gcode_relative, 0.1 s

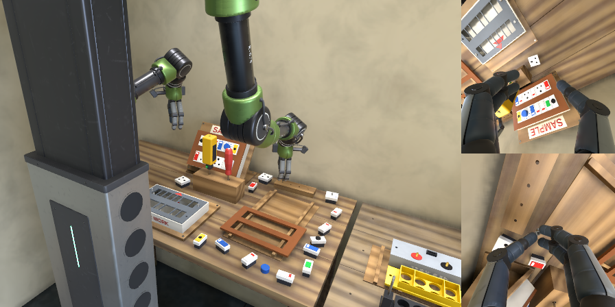R 566 -204 73, -1 -1 -100, -84 -55 2, 1, tips 0 -10 145, 12 10 147, -12 6 146. L 403 178 261, -3 -2 -100, 61 79 -3, 60, tips 0 39 146, 12 -38 147, -12 -38 147. Base. Camera -527 -574 676, 80 44 -41, 49 -87 3

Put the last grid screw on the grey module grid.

T1 G91 G1 X-25.5 Y8.8 Z3.7 A0.2 B-0.5 C0.5 S0.0
T2 G91 G1 X6.2 Y-25.3 Z1.5 A0.4 B-0.3 C-9.2 S60.1
